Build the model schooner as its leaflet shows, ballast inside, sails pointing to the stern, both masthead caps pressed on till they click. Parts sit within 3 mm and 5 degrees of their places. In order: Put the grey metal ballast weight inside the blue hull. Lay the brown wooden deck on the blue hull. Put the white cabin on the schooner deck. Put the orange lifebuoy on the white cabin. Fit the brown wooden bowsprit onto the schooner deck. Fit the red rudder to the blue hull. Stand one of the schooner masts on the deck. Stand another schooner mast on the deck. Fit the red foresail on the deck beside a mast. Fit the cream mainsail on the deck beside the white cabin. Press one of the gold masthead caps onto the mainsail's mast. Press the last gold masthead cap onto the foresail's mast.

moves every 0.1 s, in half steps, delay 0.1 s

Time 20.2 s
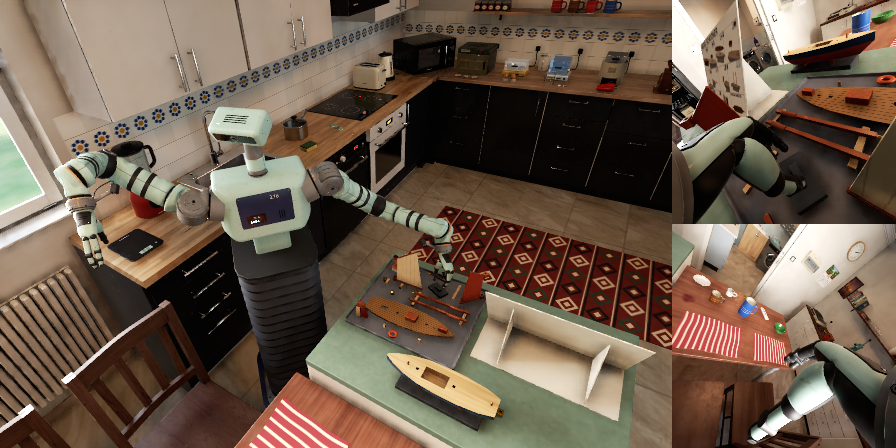C536 R336659447500600500529500404080t513490603i518589604m503590605e303637533 L579780528469594483451500587024t513486604i513436605m505464562e523735598

L499520502
L500522500501500496500
L500520500
L500514500
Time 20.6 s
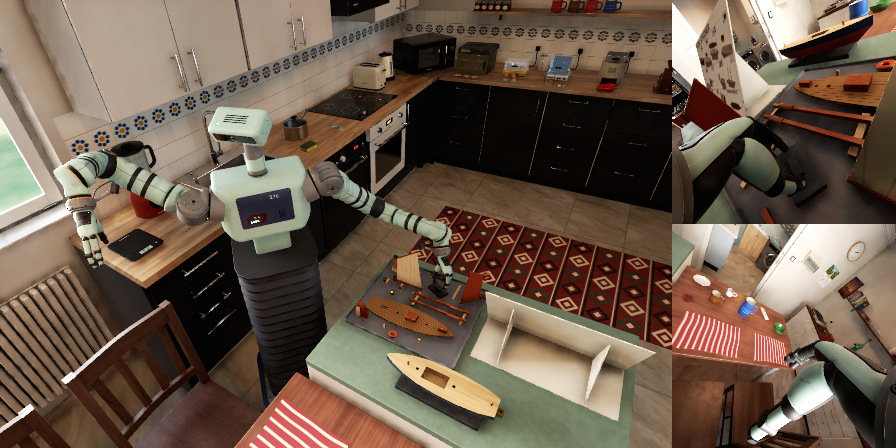C536 R336659447500600500529500404080t513490603i518589604m503590605e303637533 L579786529473595485451500587024t513486604i513436605m505464562e522737597

L498506499
hold
hold
L500502500
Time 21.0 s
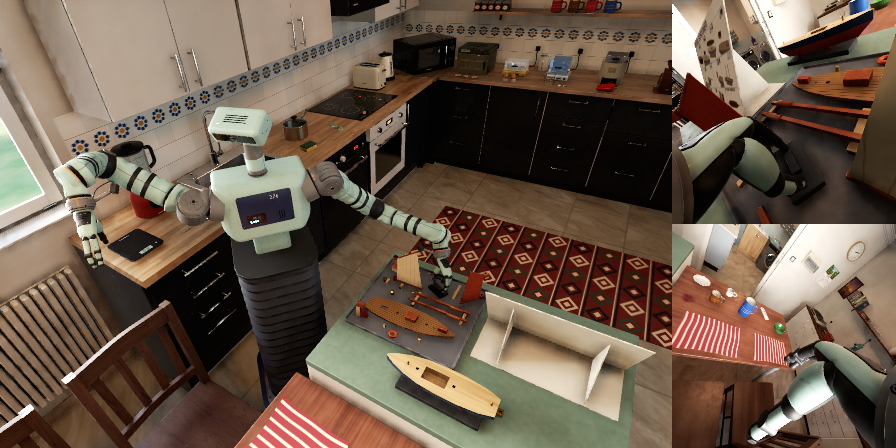C536 R336659447500600500529500404080t513490603i518589604m503590605e303637533 L579787529473595485451500587024t512486604i513436605m505464562e522737597

Lt501498500
L500502500503500503500t500495500i499504500
L499502497507502504500i500504500
Lt500495500i500504500
Lt500496500i500504500
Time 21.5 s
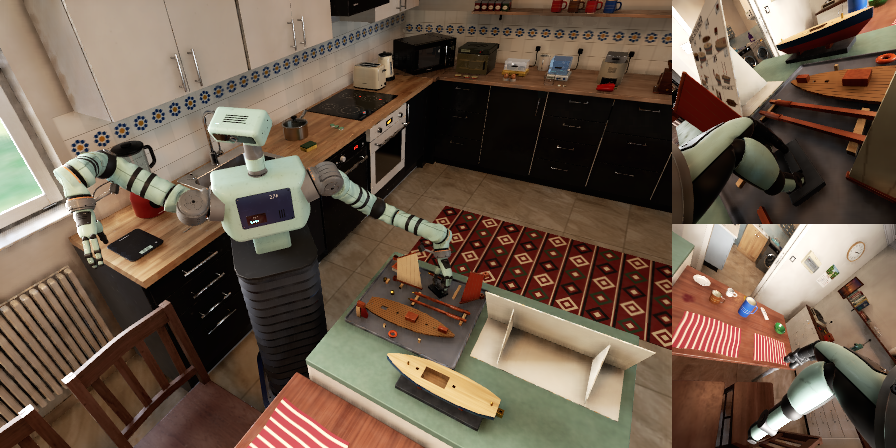C536 R336659447500600500529500404080t513490603i518589604m503590605e303637533 L579787528472595488452497588018t513482604i513438605m505464562e523736596

L499502502502500501500t500501500i500504500
Li500504500
Li500505500
hold
Li500505500
Li500505500
Li500506500
Lt500497500i500503499
Lt501490498i501510497m500500499
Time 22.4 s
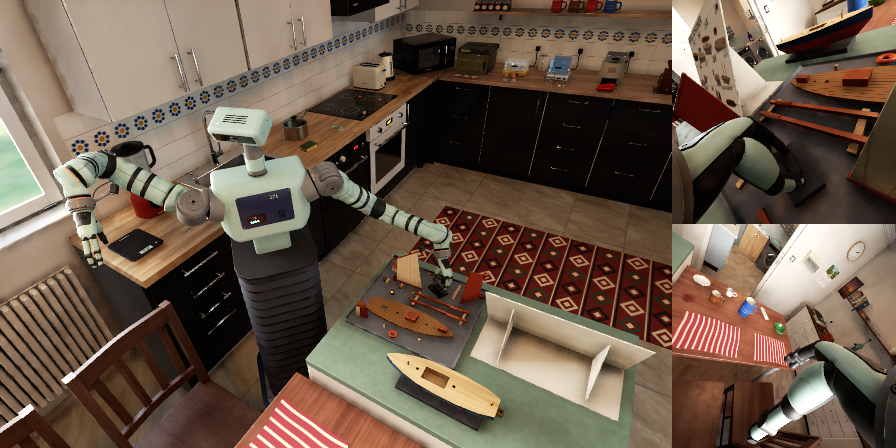C536 R336659446500600500529500404080t513490603i518589604m503590605e303637533 L579787528472595488452497588016t513481604i513442605m505464562e523736596

Lt501484496i502516495m500500497
L499504502498500499500t502483495i503518494
Lm500500497
L499502504t501483496m500500497
hold
Lm500500497
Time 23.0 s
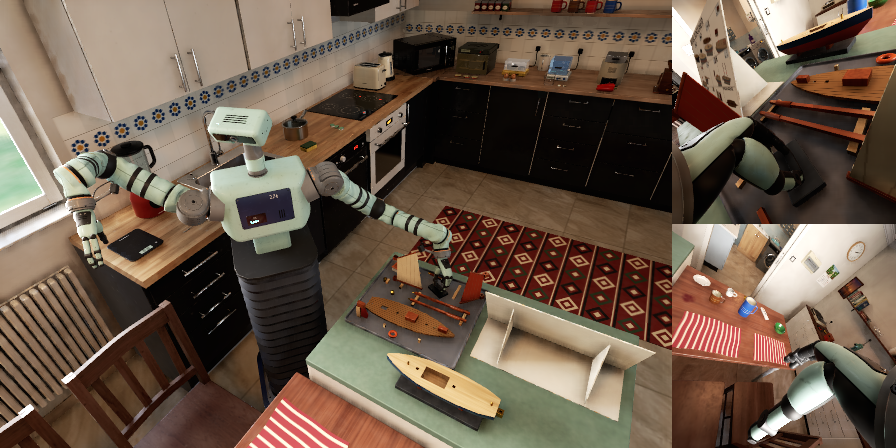C536 R336659446500600500529500404080t513490603i518589604m503590605e303637533 L579787528472595487452498588014t513480604i513443605m505463557e523736596

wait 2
L497500501m500500498
hold
L500496500
L500494500i502517495m500499499
L500490500t501486497i502515496m500499499
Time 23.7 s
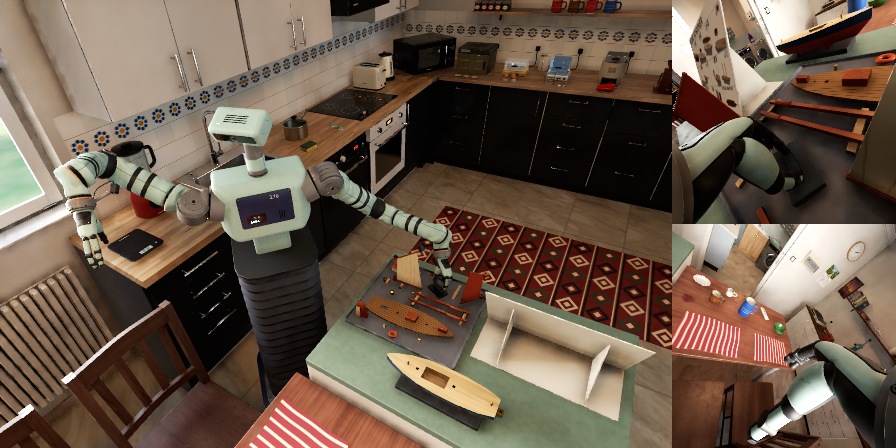C536 R336659446500600500529500404080t513490603i518589604m503590605e303637533 L579787528472595487452498588014t513480604i513443605m505463554e523736596

L499488502t501491498i501510498m500499499
Lt501489498i501512497
Lt501487497i501513496
Lt501493498i501508498
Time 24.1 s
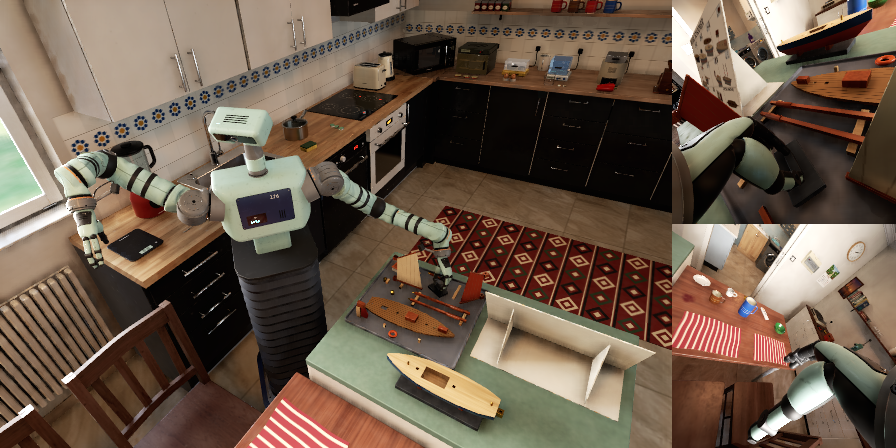C536 R336659447500600500529500404080t513490603i518589604m503590605e303637533 L579786529472595487452498588015t513480604i513443605m505462553e523736597

hold
hold
Lt500495499
Lt500496500m500500501
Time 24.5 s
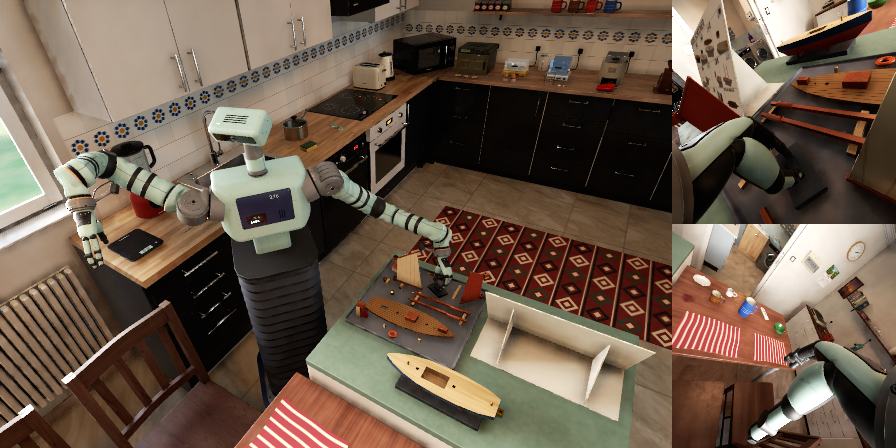C536 R336659446500600500529500404080t513490603i518589604m503590605e303637533 L579785529472595487452498588009t513477603i514448604m505462553e523735597

L498500499502500494500t500498500i500501500m500500502
L496502499505500485500t499502501i499496501m500500504
L496506499509502480500t499506501i499492501m500502506
L496510499509504480500t499507501i499491501m500501507
L496514501506502487500t499508501i500492501
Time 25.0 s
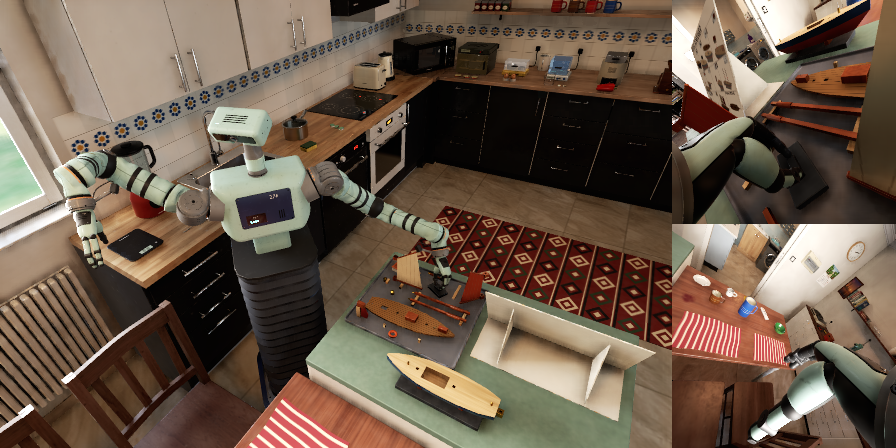C536 R336659447500600500529500404080t513490603i518589604m503590605e303637533 L579785529483598492453499588011t514477604i513443605m505464558e521736599

L497516501t499508501i500497500m500500502
Lt499510501m500500502
Lt499511502m500500501
Lt499512502
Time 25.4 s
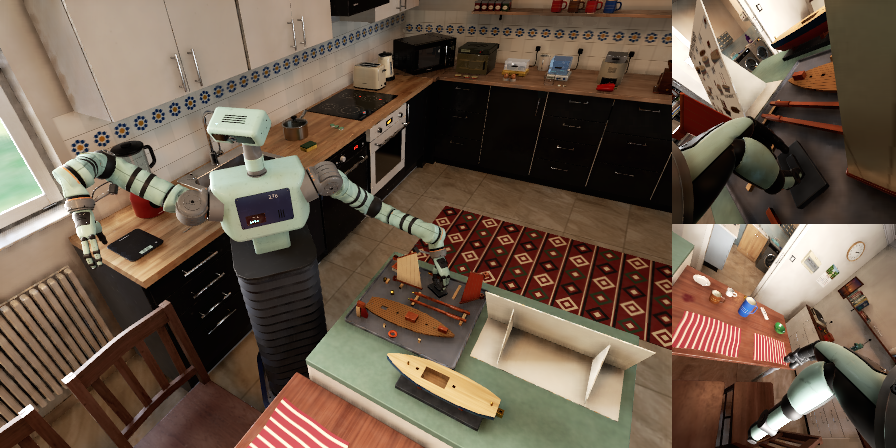C536 R335659447500600500529500404080t513490603i518589604m503590605e303637533 L579785528487599494453499588014t513477603i513438605m505464562e521736599

Lt498513502
Lt498516502i500499500
L499508504t498518502i500498500
L499502504t498519501
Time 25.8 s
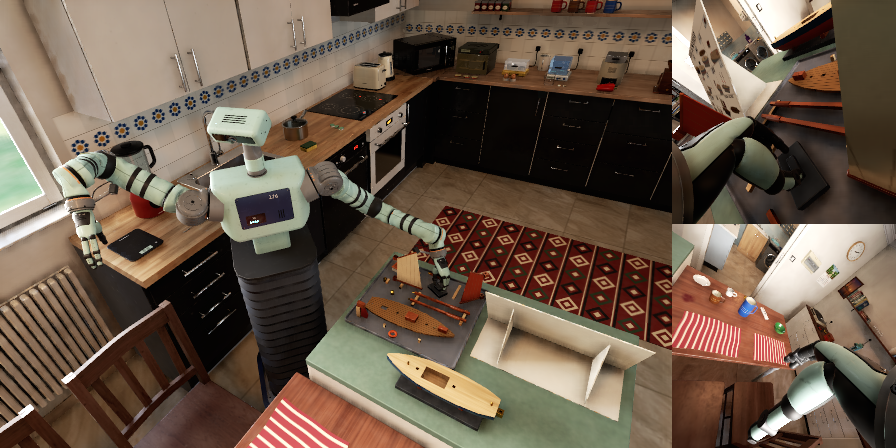C536 R335659446500600500529500404080t513490603i518589604m503590605e303637533 L579785528487599494453499588016t513479604i513438605m505464562e521736599

L499494502t499509500
L499490504t501495500e493504502
L499496502t501491500e494506498
L498502499
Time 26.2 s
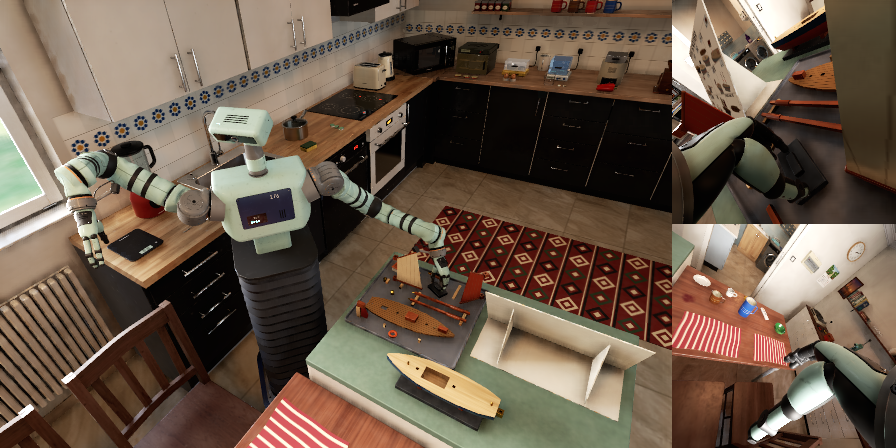C536 R336659447500600500529500404080t513490603i518589604m503590605e303637533 L578785529487599494453499588027t512490605i513436605m505464562e520737600

L499506497
L501508496
L501506498
L500504500
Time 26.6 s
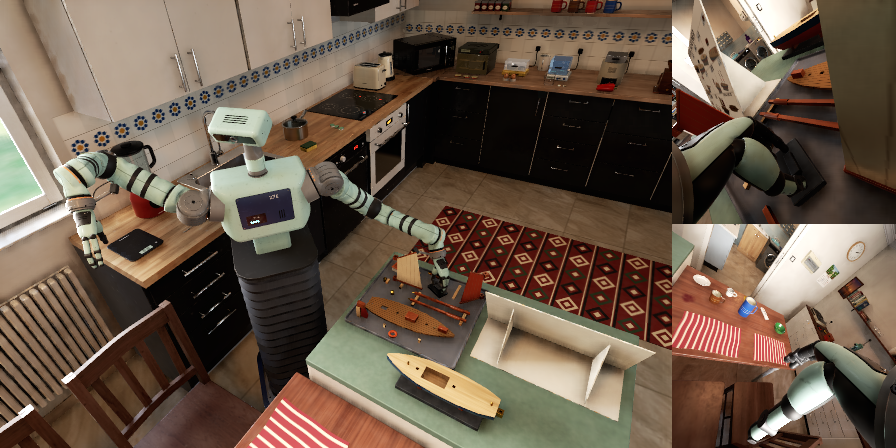C536 R336659446500600500529500404080t513490603i518589604m503590605e303637533 L578787529487599494453499588024t512487605i513436605m505464562e520738599

Lt500499500
Lt500498500
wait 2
Lt501489500i504508500
Lt502486499
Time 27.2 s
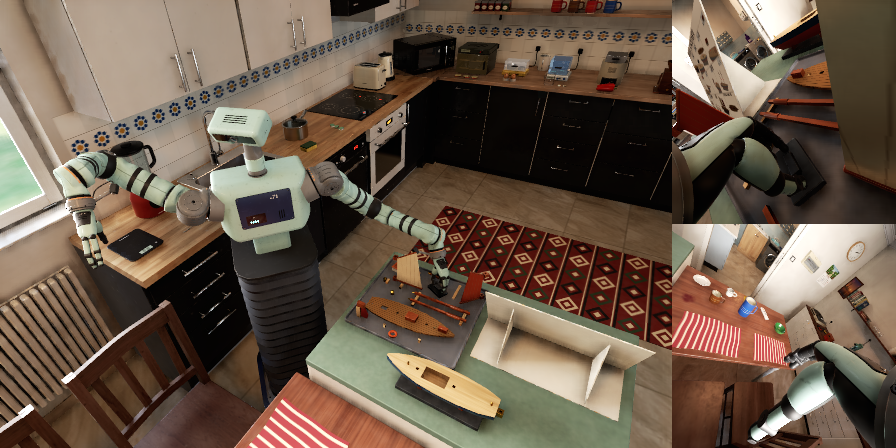C536 R336659447500600500529500404080t513490603i518589604m503590605e303637533 L578787529487599494453499588024t512486605i513436605m505464562e520738599

hold
Lt501493500
Lt500496500i500504500
hold
hold
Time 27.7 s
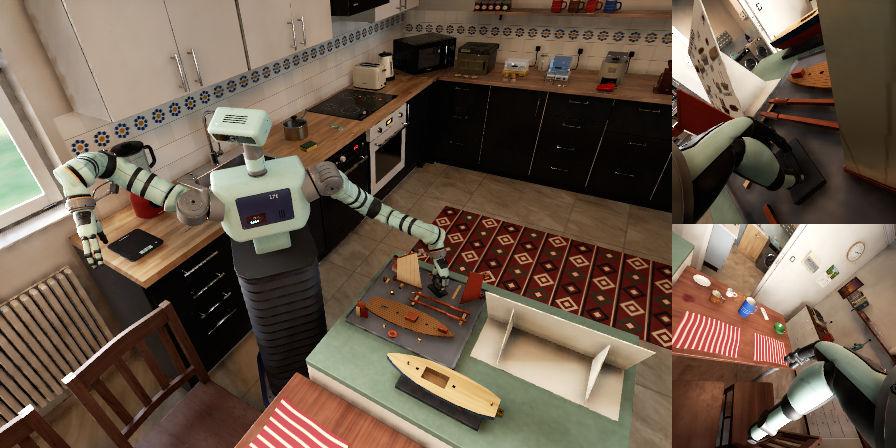C536 R336659447500600500529500404080t513490603i518589604m503590605e303637533 L578787529487599494453499588015t514480606i517441606m505464562e520737599

L501506498i500504499
Lt500497500
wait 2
Lt501490498i502508499
Lt501487497
Lt500486497i501508499
Lt500484496
Lt500482495
L499506497500500500500t500481495
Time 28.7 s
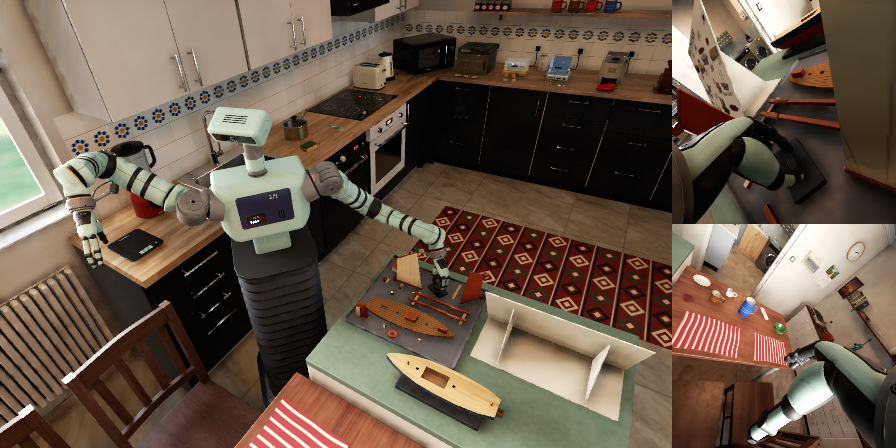C536 R336659447500600500529500404080t513490603i518589604m503590605e303637533 L578787529487599494453499588014t514479605i519441607m505464562e520738599

hold
L501506498
hold
hold
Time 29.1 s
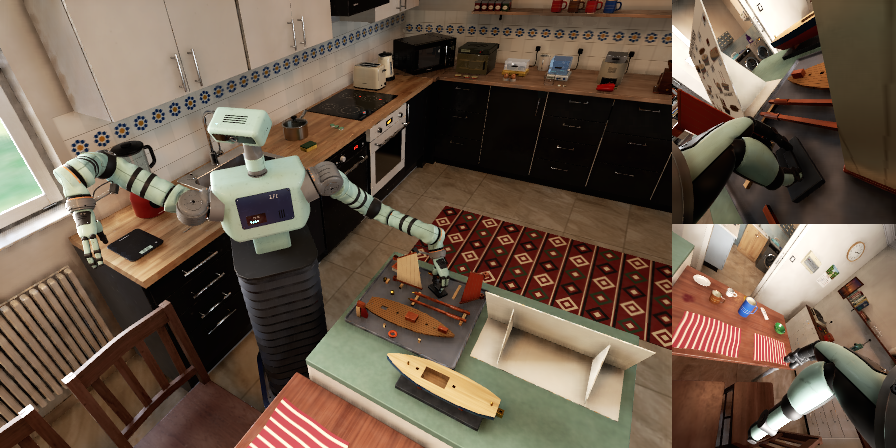C536 R335659447500600500529500404080t513490603i518589604m503590605e303637533 L578787529487599493453500588012t513477605i519440607m505464562e519738599

L501504498
L501502498
L501500498
L501496498
L501494498
L500490500
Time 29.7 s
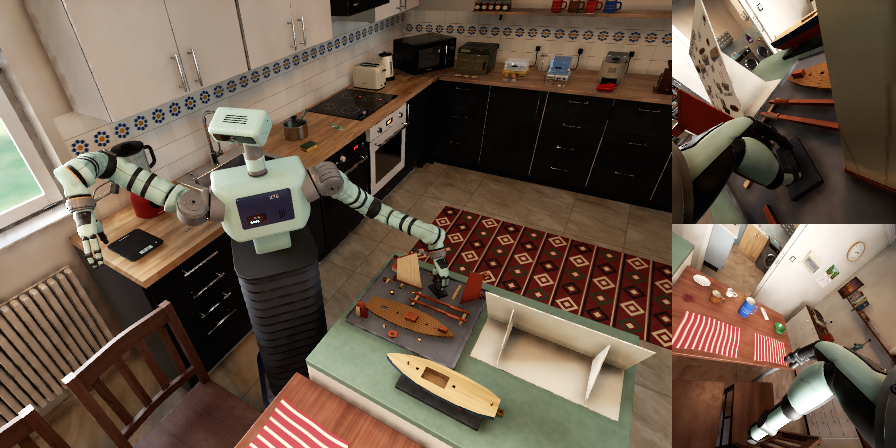C536 R336659447500600500529500404080t513490603i518589604m503590605e303637533 L578786529487599494453499588011t512475605i519438607m505464562e520737599

L500488500
L498488499
hold
L500494500
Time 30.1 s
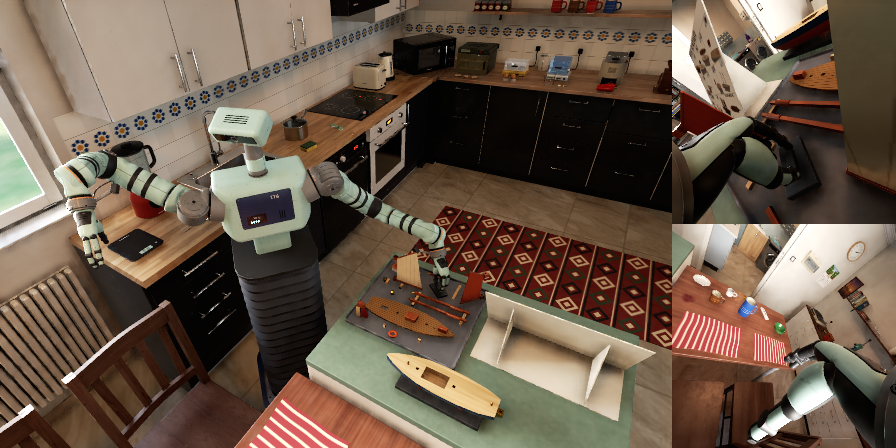C536 R336659446500600500529500404080t513490603i518589604m503590605e303637533 L578785529487599494453499588011t511474605i519438607m505464562e520737600

hold
hold
L500492500
L498490499
L498490499
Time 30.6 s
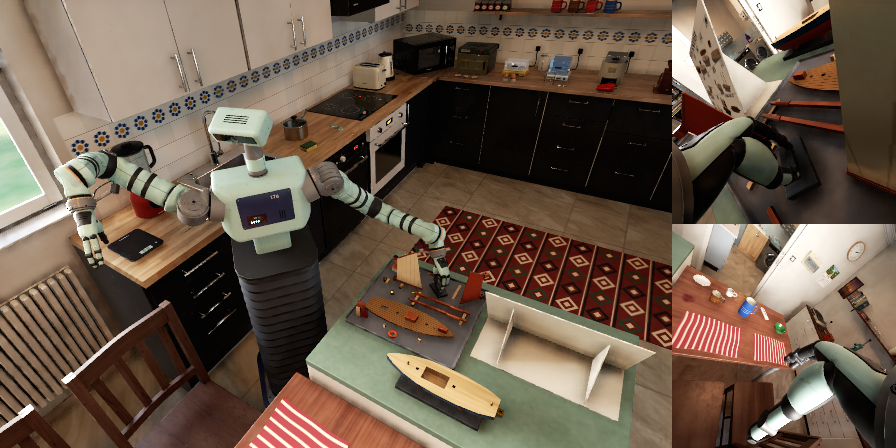C536 R336659446500600500529500404080t513490603i518589604m503590605e303637533 L579785529487599494453499588011t511474605i519438607m505464562e520737600

L500486500
L500482500
L498480499
L498478499
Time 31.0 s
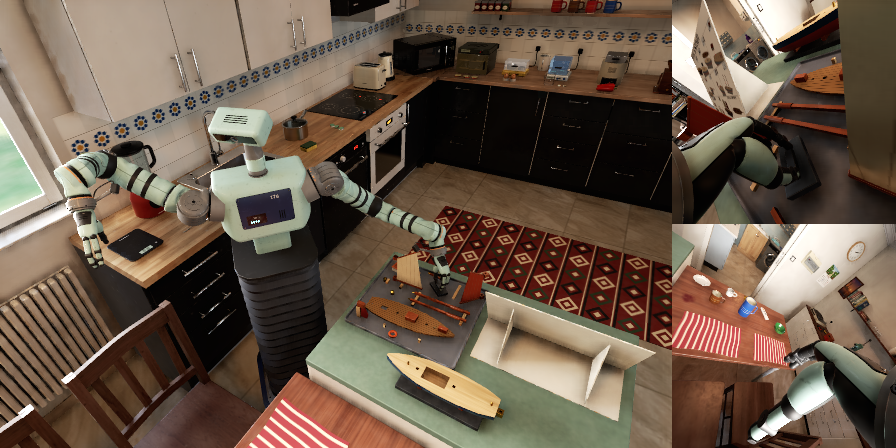C536 R336659446500600500529500404080t513490603i518589604m503590605e303637533 L579782529487599494453499588011t511474605i519438607m505464562e521735601

L497472497500498500500
L495460484500496500500
L490448467500494500500
L483442450501492498500e515494486
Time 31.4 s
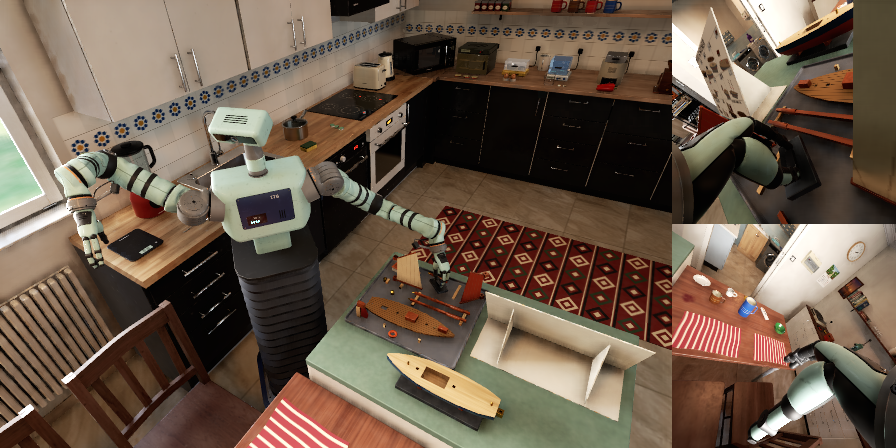C536 R336659447500600500529500404080t513490603i518589604m503590605e303637533 L578777527487599494451499587011t511474605i519438607m505464562e522734601

L478440433501488498500
L475444420500484500500
L473450411498484499500
L476456403499482497500e526508431
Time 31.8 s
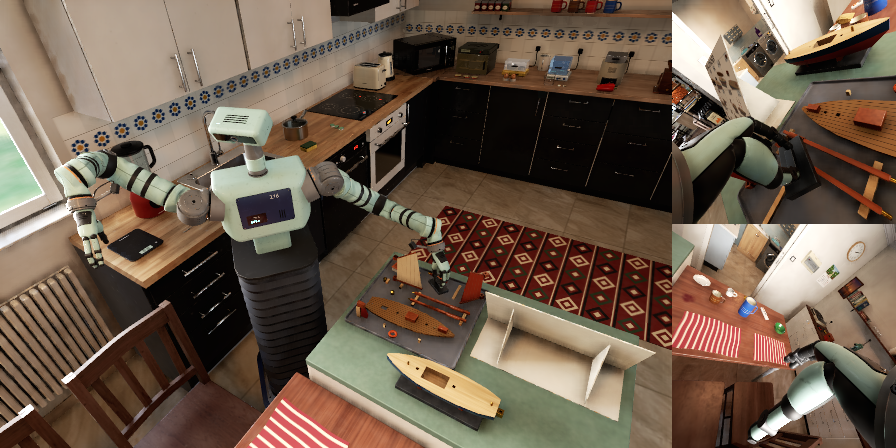C536 R336659447500600500529500404080t513490603i518589604m503590605e303637533 L574765513488599493444499583011t511474605i519438607m505464562e527733596

L477464401501482498500e522512417
L475468401501482498500
L475470399499482497500
L475472399499480497500
